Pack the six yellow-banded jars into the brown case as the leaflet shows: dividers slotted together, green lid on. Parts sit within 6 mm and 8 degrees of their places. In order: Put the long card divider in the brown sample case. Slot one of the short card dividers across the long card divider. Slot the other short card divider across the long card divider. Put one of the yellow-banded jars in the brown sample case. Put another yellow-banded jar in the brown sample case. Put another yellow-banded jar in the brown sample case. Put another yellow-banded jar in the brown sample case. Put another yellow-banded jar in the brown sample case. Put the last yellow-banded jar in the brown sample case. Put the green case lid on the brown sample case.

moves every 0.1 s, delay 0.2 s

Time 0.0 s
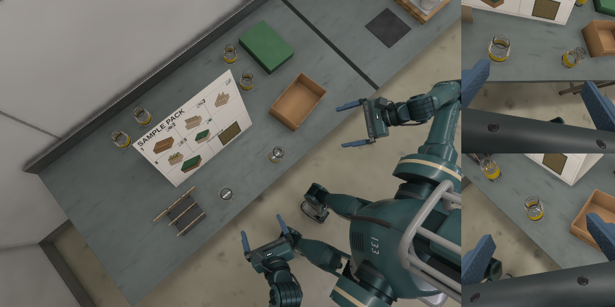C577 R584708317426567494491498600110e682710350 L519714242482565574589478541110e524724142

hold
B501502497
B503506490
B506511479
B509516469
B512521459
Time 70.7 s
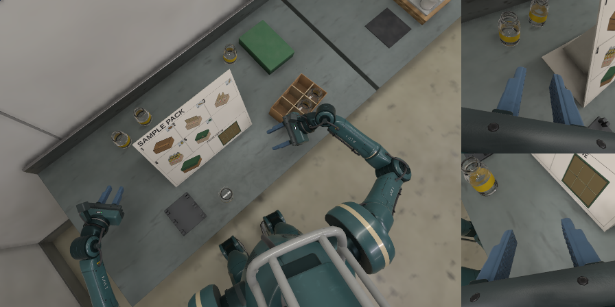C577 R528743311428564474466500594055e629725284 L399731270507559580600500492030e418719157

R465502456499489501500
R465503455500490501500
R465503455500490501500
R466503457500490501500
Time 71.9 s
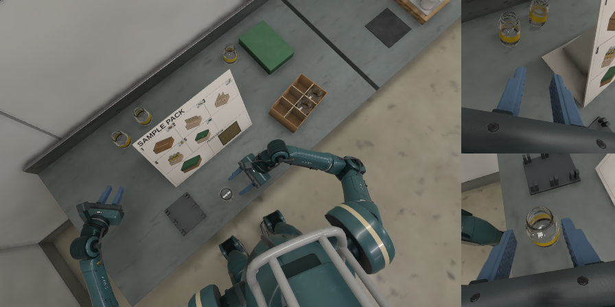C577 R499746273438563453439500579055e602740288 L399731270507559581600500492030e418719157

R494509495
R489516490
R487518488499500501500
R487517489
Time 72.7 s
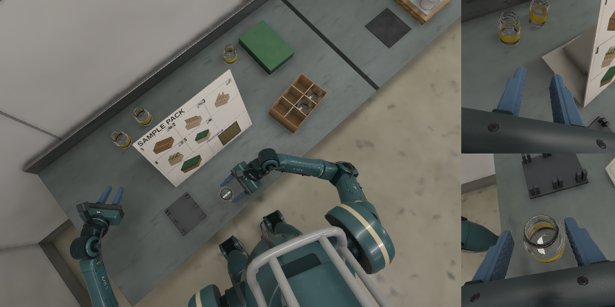C577 R491756267438562452439500579062e597745284 L399731270507559581600500492030e418719157

R494506495
hold
R500500500
hold
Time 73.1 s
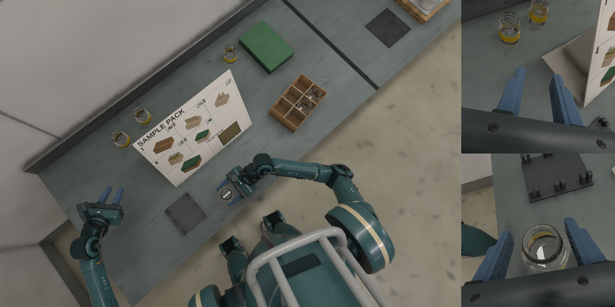C577 R488758265438562452439500579062e594746282 L399731270507559581600500492030e418719157

R500500500500500500460
R500500500500500500460
R500500500500500500460
R500500500500500500460
R500500500500500500460
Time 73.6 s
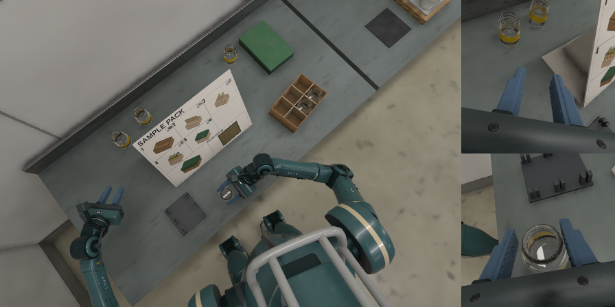C577 R488758265438562452439500579044e594746282 L399731270507559581600500492030e418719157

R500500500500500500490
R500497500500501500490
R500486501500504500490
R500472503500508500500
R503459508500513500500
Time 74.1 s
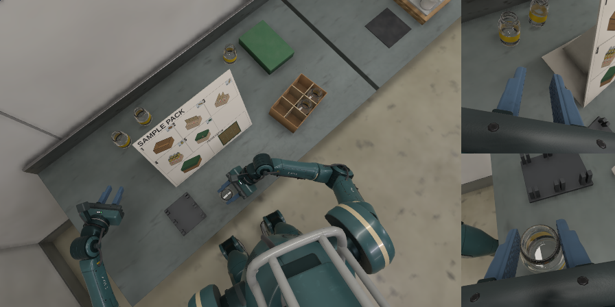C577 R488758265437562453440500580044e594746283 L399731270507559581600500492030e418719157

R507452514500516500500
R515455522500518501500e509491508
R522463530500519501500e519490505
R529476537500518500500e530488502
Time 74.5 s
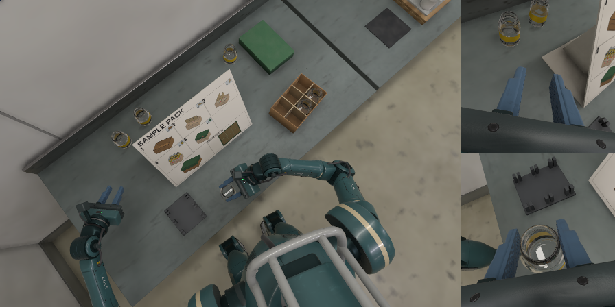C577 R490740269429562467457500590043e596743287 L399731270507559581600500492030e418719157

R534485542500517500500e539486499
R537494543500516500500
R538498544500515500500
R538500544500515500500
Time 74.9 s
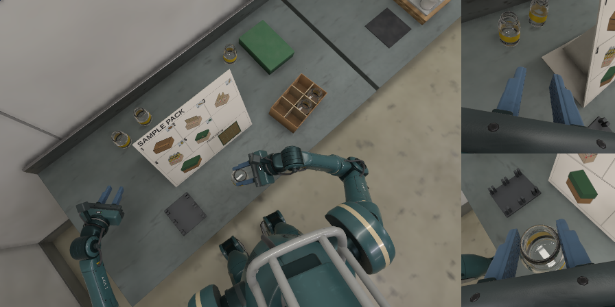C577 R503731285423562486482500598043e612737286 L399731270507559581600500492030e418719157

R538500544501515500500
R538500543501515500500e534484484
R538500544500515499500e528486484
R539500544500515499500e524487484
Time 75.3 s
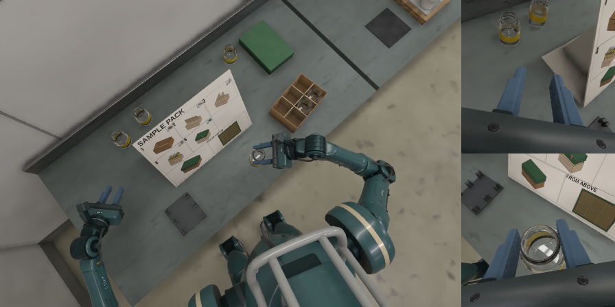C577 R520730304421562504505500600044e629729280 L399731270507559581600500492030e418719157

R539500544500515500500
R539501544500515500500
R539500544501515499500
R540500544500515499500
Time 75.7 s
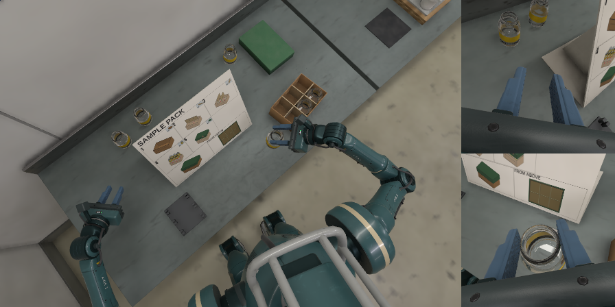C577 R536730323424562521526500596044e638724274 L399731270507559581600500492030e418719157

R540500543500515500500
R540500543500515500500
R539501543500515499500
R539500544501515499500
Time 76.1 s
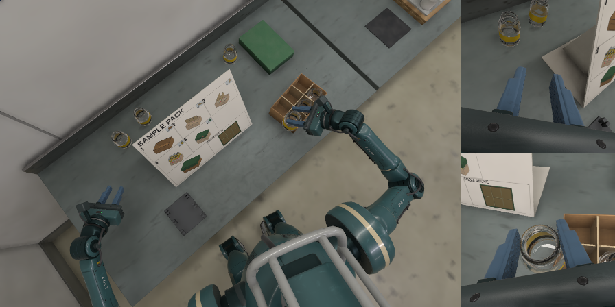C577 R553730341430562537547500588044e641723271 L399731270507559581600500492030e418719157

R539500543501515500500
R539500541500515500500
R536500537500513500500
R527500529501510499500e497498507
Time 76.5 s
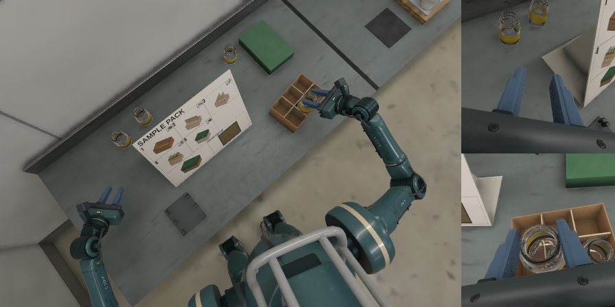C577 R569730360440562551565500576044e641721273 L399731270507559581600500492030e418719157

R518500519501507499500
R508500509500504500500
hold
R500499500
